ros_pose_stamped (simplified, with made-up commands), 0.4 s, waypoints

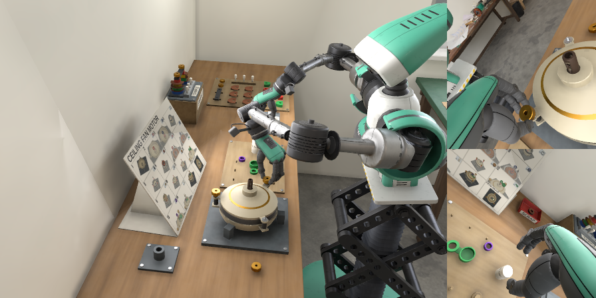R 442 -209 150, 0 1 -100, 100 1 0, 51, tips 15 14 124, 23 80 125, 6 80 125, -10 40 66, -22 39 60. L 408 91 103, 1 1 -100, 82 -57 0, 18, tips 17 -30 124, 24 -65 126, 6 -60 125, -10 -43 55, -22 -41 51. Base. Camera 456 1283 926, 7 -85 -52, -99 -10 3
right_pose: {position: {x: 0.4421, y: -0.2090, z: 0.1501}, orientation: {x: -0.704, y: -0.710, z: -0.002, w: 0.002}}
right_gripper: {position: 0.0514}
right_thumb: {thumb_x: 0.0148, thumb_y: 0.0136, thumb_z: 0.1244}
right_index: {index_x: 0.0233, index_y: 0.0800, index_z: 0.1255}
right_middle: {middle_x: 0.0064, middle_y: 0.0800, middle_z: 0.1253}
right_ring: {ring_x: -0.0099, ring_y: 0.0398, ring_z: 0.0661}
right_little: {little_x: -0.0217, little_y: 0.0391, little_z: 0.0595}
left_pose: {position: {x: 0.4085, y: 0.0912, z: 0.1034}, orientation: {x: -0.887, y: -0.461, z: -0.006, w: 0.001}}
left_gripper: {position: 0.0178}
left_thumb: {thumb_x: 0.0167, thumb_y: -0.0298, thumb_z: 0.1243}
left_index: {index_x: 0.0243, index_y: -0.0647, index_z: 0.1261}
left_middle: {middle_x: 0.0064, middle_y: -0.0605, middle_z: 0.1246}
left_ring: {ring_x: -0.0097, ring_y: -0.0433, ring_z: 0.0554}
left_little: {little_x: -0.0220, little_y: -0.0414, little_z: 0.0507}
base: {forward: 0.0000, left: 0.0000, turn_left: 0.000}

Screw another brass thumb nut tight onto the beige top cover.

right_pose: {position: {x: 0.4423, y: -0.2086, z: 0.1506}, orientation: {x: -0.704, y: -0.710, z: -0.003, w: 0.002}}
right_gripper: {position: 0.0512}
right_thumb: {thumb_x: 0.0148, thumb_y: 0.0141, thumb_z: 0.1244}
right_index: {index_x: 0.0233, index_y: 0.0796, index_z: 0.1255}
right_middle: {middle_x: 0.0063, middle_y: 0.0793, middle_z: 0.1254}
right_ring: {ring_x: -0.0099, ring_y: 0.0398, ring_z: 0.0658}
right_little: {little_x: -0.0216, little_y: 0.0391, little_z: 0.0591}
left_pose: {position: {x: 0.4096, y: 0.0927, z: 0.1032}, orientation: {x: -0.964, y: -0.265, z: -0.004, w: 0.005}}
left_gripper: {position: 0.0031}
left_thumb: {thumb_x: 0.0186, thumb_y: -0.0473, thumb_z: 0.1182}
left_index: {index_x: 0.0223, index_y: -0.0521, index_z: 0.1212}
left_middle: {middle_x: 0.0062, middle_y: -0.0553, middle_z: 0.1225}
left_ring: {ring_x: -0.0098, ring_y: -0.0435, ring_z: 0.0553}
left_little: {little_x: -0.0214, little_y: -0.0410, little_z: 0.0515}
base: {forward: 0.0002, left: 0.0000, turn_left: 0.000}
